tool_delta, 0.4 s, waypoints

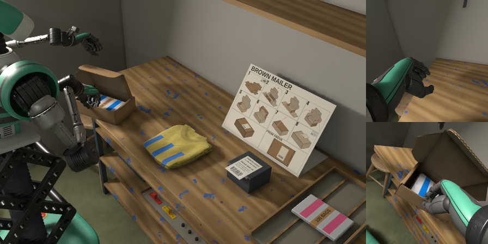R -420 994 1538, 4 99 10, 47 -10 88, 0, tips 15 42 123, 20 54 125, 4 55 124, -12 55 122, -28 55 109. L -406 844 1787, 61 79 9, -21 26 -94, 31, tips 15 -24 124, 21 -70 126, 4 -69 126, -13 -70 121, -28 -72 109. Base. Camera 1060, 0 58 82, 100 0 0

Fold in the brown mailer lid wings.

R500507501500500504500t504530483i499484493m500492497r500494498l501497499 L500500500500500500501t501500500l500500500 B500500500
